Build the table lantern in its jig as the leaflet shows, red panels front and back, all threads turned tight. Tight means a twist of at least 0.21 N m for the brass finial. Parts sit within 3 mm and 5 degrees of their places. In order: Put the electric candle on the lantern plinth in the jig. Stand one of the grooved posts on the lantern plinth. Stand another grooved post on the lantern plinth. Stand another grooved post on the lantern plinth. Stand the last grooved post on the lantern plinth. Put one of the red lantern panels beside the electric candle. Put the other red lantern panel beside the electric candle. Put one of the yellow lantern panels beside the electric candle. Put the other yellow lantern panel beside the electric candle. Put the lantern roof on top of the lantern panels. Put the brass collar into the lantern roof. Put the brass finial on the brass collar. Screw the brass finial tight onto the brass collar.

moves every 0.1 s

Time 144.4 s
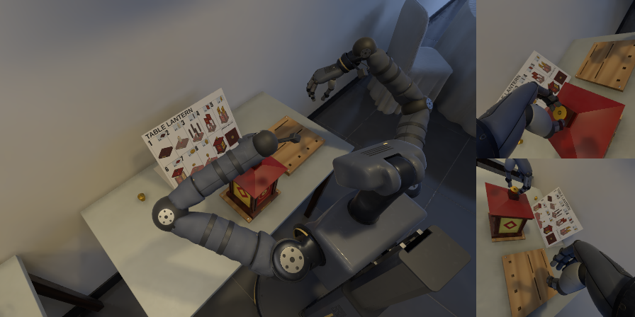C552 R578660448500600500400500505020t515530624i521564626m504565625r488565621l473567609e664657430 L514675387499600501525501403022t514474624i523435626m506438625r490457556l478459551e455654323

L500504500
L500504500
L500505500
L500505500
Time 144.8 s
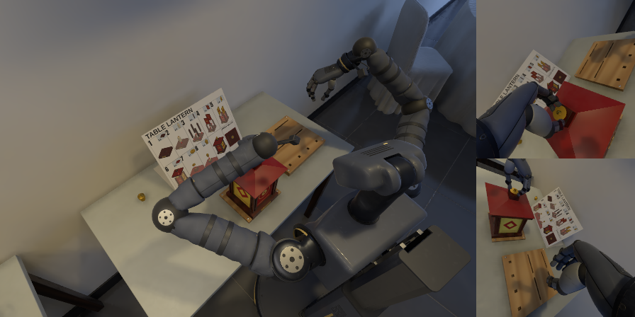C552 R578660448500600500400500505020t515530624i521564626m504565625r488565621l473567609e664657430 L514677387499600501525501403022t514474624i523435626m506438625r490457556l478459551e454655323

L500504500
hold
Lt503486497i499509497
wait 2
Lt501493499i499505499m500503499
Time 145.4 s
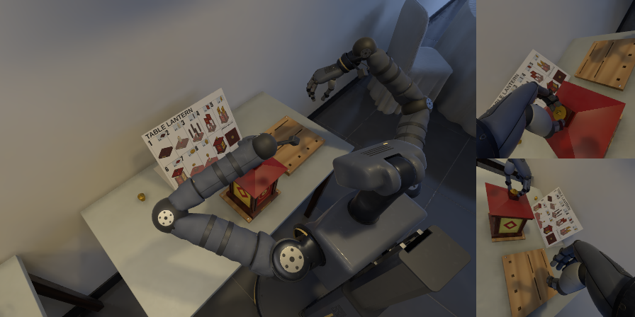C552 R578660448500600500400500505020t515530624i521564626m504565625r488565621l473567609e664657430 L514678387499600501525501403022t514474624i523435626m507438625r490457556l478459551e454656323

Lt499500500i499500500m499500500
Lt500501500i500498500m500498500
Lt500503500i500497500m500497500
Lt500504500i500496500m501496500
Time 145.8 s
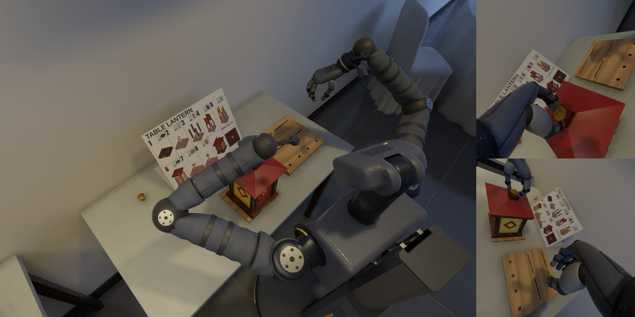C552 R578660448500600500400500505020t515530624i521564626m504565625r488565621l473567609e664657430 L514678387499600501525501403026t514475624i523433626m506436625r490457556l478459551e454656323

Lt501508500i500492500m500491500r500501502l500501501
Lt501508500i500491500m500491500r500504503l501502505
L500500500t501503500i501492500r500502506l501501504
L500498500t500499500i501498500r500501504
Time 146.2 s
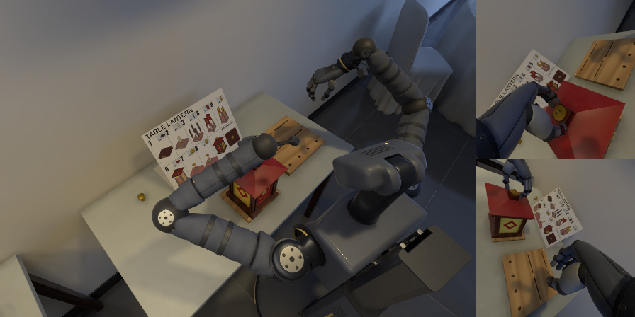C552 R578660448500600500400500505020t515530624i521564626m504565625r488565621l473567609e664657430 L514678387499600501525501403043t515483625i523424626m506426625r490460559l478460554e454656323

L500490499t500498500i500501500l500501504
L498483499t500503500i500498500m500495500r500500502l500501504
L483490499500501500500t500505500i500496500m500494500r500500502
L466502499500502500500r500500502l501500502
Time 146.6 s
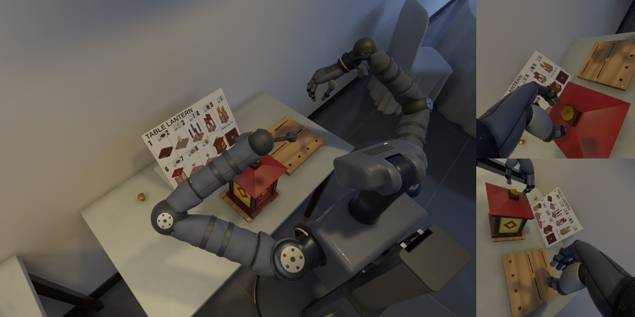C552 R579660449500600500400500505020t515530624i521564626m504565625r488565621l473567609e664657430 L509674387499600501524501403049t515485625i524421626m507421625r490460563l478461559e454655321

L455513498500503499500r500500502
L451520497500504499500r500500502
L451523497500504500500r500500502
L452524498500503500500
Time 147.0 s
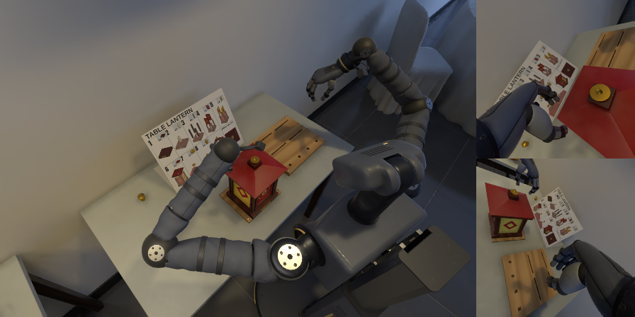C552 R578660448500600500400500505020t515530624i521564626m504565625r488565621l473567609e664657430 L488683386500600500519500402051t515486625i524420626m507420625r490460566l479461560e449666304

L452524499500503500500
L451524498500503500500e501512468
L451524498500503501500e502508471
L451523498500502501500
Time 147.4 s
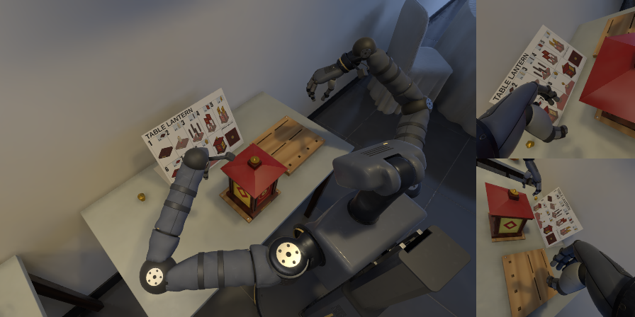C552 R578660448500600500400500505020t515530624i521564626m504565625r488565621l473567609e664657430 L469692386500600500515500401051t515486625i524420626m507420625r490460566l479461560e449672290

L451523498500502500500
L451524498500503500500
L451524498501503500500
L452524498501503500500
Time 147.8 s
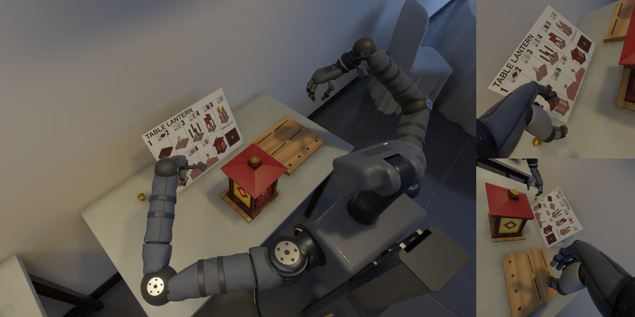C552 R578660448500600500400500505020t515530624i521564626m504565625r488565621l473567609e664657430 L445704385501600500510500401051t515486625i524420626m507420625r490460566l479461560e450676284

L452524498500503501500
L452524498500503501500
L452523498500503500500
L451523498500503500500
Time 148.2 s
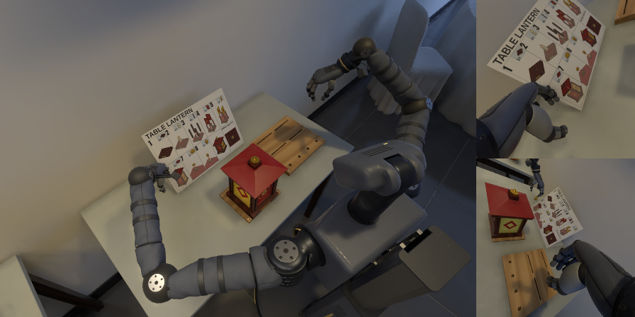C552 R578660448500600500400500505020t515530624i521564626m504565625r488565621l473567609e664657430 L424714384501600500505500400051t515486625i524420626m507420625r490460566l479461560e449679286

L451524498500504501500
L452524498500503501500e498506523
L454523498500503501500e499506527
L457520499500503501500e501505531
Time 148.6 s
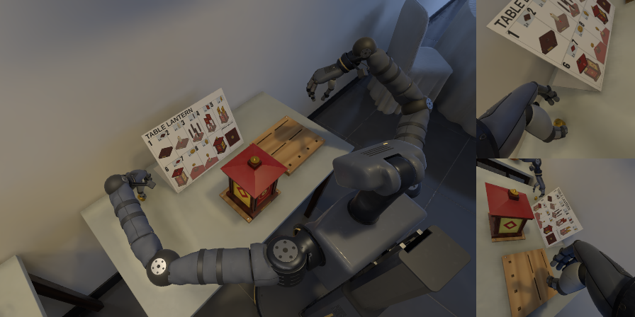C552 R578660448500600500400500505020t515530624i521564626m504565625r488565621l473567609e664657430 L405723384501600500501500400051t515486625i524420626m507420625r490460566l479461560e449682296

L469516499
L481509499500501501500
L491503499
hold
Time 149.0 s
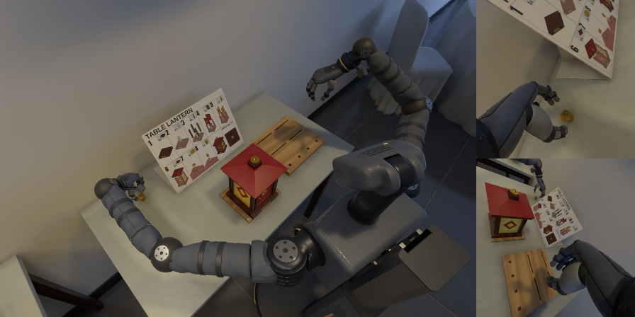C552 R578660448500600500400500505020t515530624i521564626m504565625r488565621l473567609e664657430 L395728383500600500499500400051t515486625i524420626m507420625r490460566l479461560e449683305

hold
L500500500
Lt500496500i500504500m500504500
L499504501i500502500m500502500
L498508502t501491499i499504499m500504499r500500498l500500498
